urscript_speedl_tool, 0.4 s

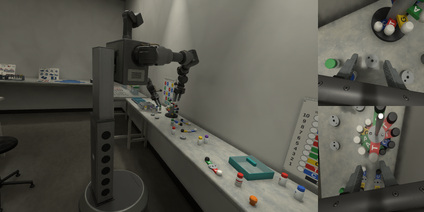R 195 281 1460, -13 98 15, 74 -1 68, 39. L 38 384 1628, 52 84 -18, -34 0 -94, 58. Base. Camera 467, 2 24 97, 100 -9 0

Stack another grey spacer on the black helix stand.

speedl(in_tool([-0.182, -0.133, -0.020, 0.01, -0.01, 0.00]), a=5) # right
rq_move(121) # right
speedl(in_tool([-0.034, 0.018, 0.047, -0.01, 0.00, 0.00]), a=5) # left
rq_move(120) # left
set_base([0.000, 0.000, 0.000])
